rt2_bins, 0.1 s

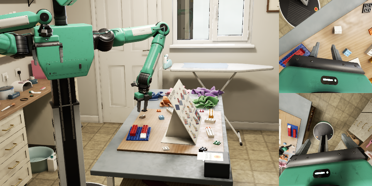R 404 -130 1347, 0 0 -100, 0 -100 0, 110. L 159 447 941, -17 -4 -99, -25 97 0, 42. Base. Camera 1979 -308 1604, -89 36 -27, 39 92 -3

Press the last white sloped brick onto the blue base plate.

0 128 128 128 128 128 128 0 111 135 123 126 128 139 158 128 128 128
